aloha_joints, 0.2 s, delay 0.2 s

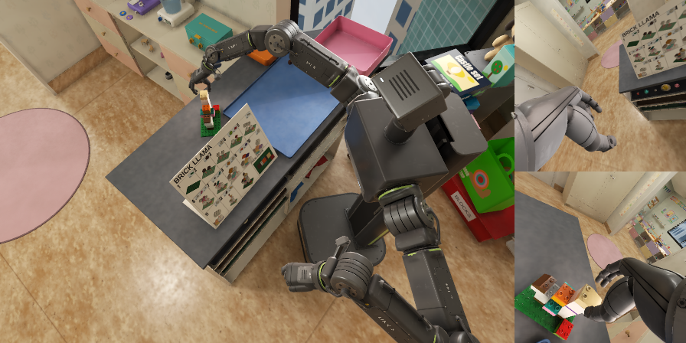R joints -59 140 -5 57 16 28 130, 614 -529 188, 0 1 -100, 100 -5 0, 43, tips 13 11 105, 20 67 106, 6 67 105, -9 35 51, -18 33 46. L joints 134 90 -101 134 94 -81 31, 381 299 361, 0 0 -100, -97 26 0, 30, tips 13 -10 104, 12 -69 105, 5 -37 63, -8 -34 55, -17 -32 50. Torso joints 720. Base. Camera 454 389 1157, -2 -45 -89, -99 15 -6
[2.337, 1.574, -1.771, 2.336, 1.643, -1.418, 0.545, 0.37, 0.013, -0.010, 0.104, 0.012, -0.069, 0.105, 0.005, -0.037, 0.063, -0.008, -0.034, 0.055, -0.017, -0.032, 0.050, -1.030, 2.452, -0.081, 1.001, 0.278, 0.485, 2.265, 0.54, 0.013, 0.011, 0.105, 0.020, 0.067, 0.106, 0.006, 0.067, 0.105, -0.009, 0.035, 0.051, -0.018, 0.033, 0.046, 0.720, 0.000, 0.000, 0.000]

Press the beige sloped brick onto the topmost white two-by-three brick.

[2.337, 1.575, -1.771, 2.337, 1.643, -1.417, 0.544, 0.37, 0.012, -0.010, 0.105, 0.012, -0.069, 0.105, 0.005, -0.037, 0.063, -0.008, -0.034, 0.054, -0.017, -0.032, 0.050, -1.027, 2.455, -0.086, 0.998, 0.277, 0.491, 2.269, 0.52, 0.013, 0.012, 0.105, 0.020, 0.067, 0.106, 0.006, 0.067, 0.105, -0.009, 0.034, 0.054, -0.018, 0.033, 0.048, 0.720, 0.000, 0.000, 0.000]
